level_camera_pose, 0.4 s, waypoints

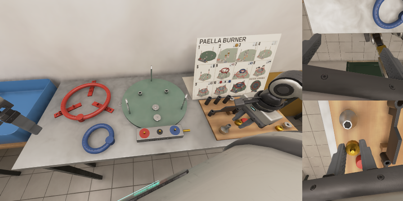R 357 415 218, -1 100 0, -27 -1 96, 25. L -358 275 132, 0 100 0, 99 0 -14, 110. Base. Head -22 52. Camera 1341, 0 78 62, 100 0 0
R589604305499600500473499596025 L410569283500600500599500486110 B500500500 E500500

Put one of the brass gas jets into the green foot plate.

R576596308499600500440499580020 L410569283501600500599499487110 E501500
